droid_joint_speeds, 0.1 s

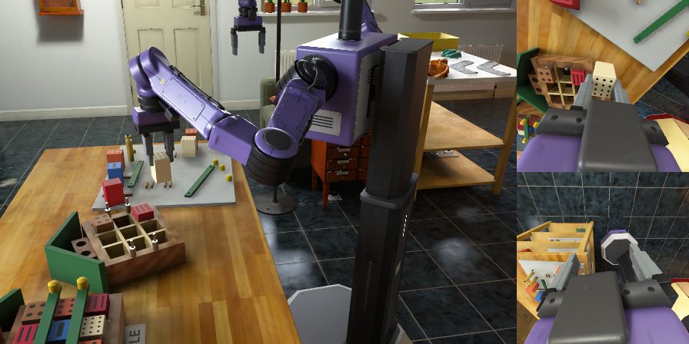R joints 144 36 41 88 100 101 -142, 529 -244 278, 0 0 -100, -62 -79 0, 94. L joints 128 116 72 123 -33 -148 37, 307 499 166, 1 -1 -100, -54 -84 0, 36. Torso joints 739. Base. Camera -407 1239 596, 47 -78 -42, -86 -52 0

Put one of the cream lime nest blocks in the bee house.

[0.00, 0.00, 0.00, 0.00, 0.00, 0.00, 0.00, 0.00, -0.43, 0.31, 0.45, -0.31, -0.36, 0.33, -0.83, 0.66, 0.000, 0.000, 0.000, 0.00]
